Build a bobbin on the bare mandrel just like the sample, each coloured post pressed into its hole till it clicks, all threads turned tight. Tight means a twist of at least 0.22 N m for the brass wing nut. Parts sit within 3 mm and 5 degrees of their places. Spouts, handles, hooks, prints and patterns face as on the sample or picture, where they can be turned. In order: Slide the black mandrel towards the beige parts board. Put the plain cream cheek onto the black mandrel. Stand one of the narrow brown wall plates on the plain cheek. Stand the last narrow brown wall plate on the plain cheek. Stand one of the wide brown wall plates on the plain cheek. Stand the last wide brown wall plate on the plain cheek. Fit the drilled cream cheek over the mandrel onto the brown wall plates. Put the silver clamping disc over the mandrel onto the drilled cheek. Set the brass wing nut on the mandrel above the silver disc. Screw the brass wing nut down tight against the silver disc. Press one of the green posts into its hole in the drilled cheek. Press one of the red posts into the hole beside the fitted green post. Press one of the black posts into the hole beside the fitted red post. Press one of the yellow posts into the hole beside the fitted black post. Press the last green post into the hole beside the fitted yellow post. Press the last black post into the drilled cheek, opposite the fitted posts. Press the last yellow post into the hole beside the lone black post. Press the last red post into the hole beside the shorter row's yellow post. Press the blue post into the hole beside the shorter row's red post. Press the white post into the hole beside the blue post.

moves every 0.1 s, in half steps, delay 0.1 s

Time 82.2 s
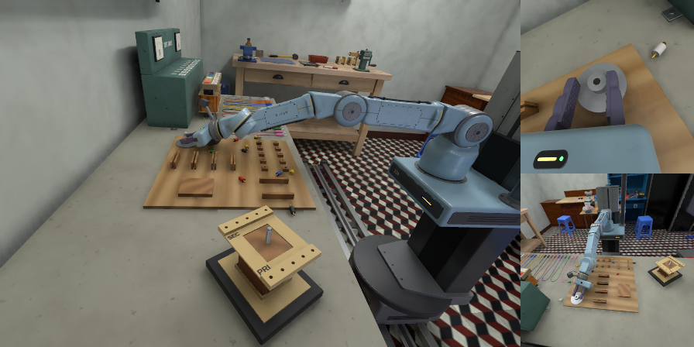C530 R446587447409537516518502598034e572550445

hold
hold
hold
hold
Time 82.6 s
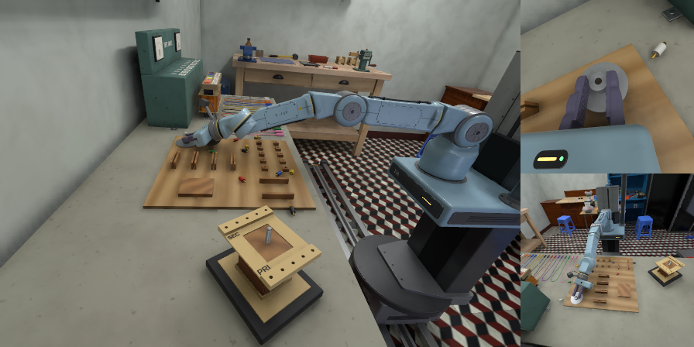C530 R446587447409537516518502598023e572550445

hold
R503480497
R507464489500498500500
R517462464500494500500
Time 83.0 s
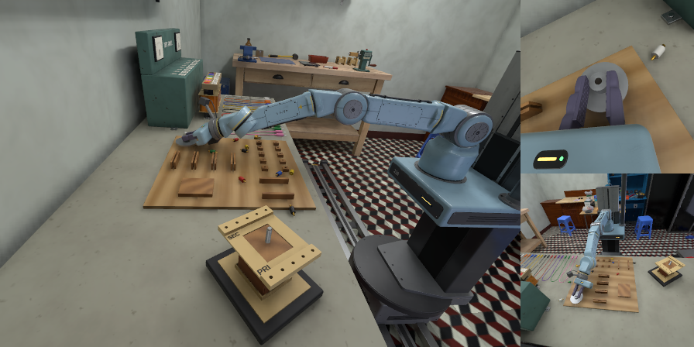C530 R446584447409537516518502598023e572549445

R526476443502492499500
R533478434502492499500
R533482439500492500500
R533486439498492501500
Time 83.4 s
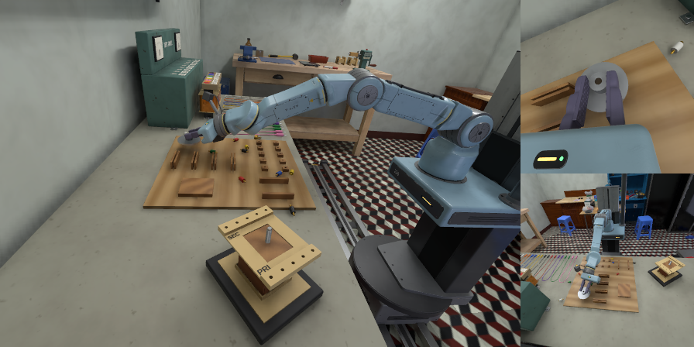C530 R452579434408537511512501599023e575534436

R540482423497490499500
R547476403499486498500
R553474389500484500500
R555474384500484500500
